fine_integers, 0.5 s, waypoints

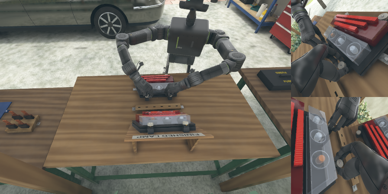R 591 -216 47, 2 5 -100, 34 94 6, 16, tips 5 33 122, 26 60 125, 7 68 126, -10 42 56, -22 41 51. L 559 -58 47, 0 -5 -100, 8 100 -5, 14, tips 26 -33 123, 23 -66 126, 4 -57 124, -10 -43 56, -22 -42 51. Base. Camera 1199 -88 783, -62 -14 -77, -21 98 -1
59092,-21623,4692,5474,30813,896,1641,468,3252,12238,2604,6011,12454,731,6774,12634,-974,4241,5585,-2201,4144,5089,55911,-5763,4746,1230,31328,-842,1406,2628,-3265,12313,2313,-6611,12624,375,-5730,12449,-991,-4283,5594,-2189,-4177,5058,0,0,0

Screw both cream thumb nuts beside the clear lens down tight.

58920,-21692,4648,5477,30843,813,3134,1228,2407,12398,2453,6866,12504,692,7230,12506,-973,4029,6051,-2153,3934,5454,55517,-5811,4730,1345,31386,-817,3196,1843,-2450,12423,2280,-7185,12540,493,-7208,12466,-988,-4012,6112,-2141,-4016,5524,28,-6,-2
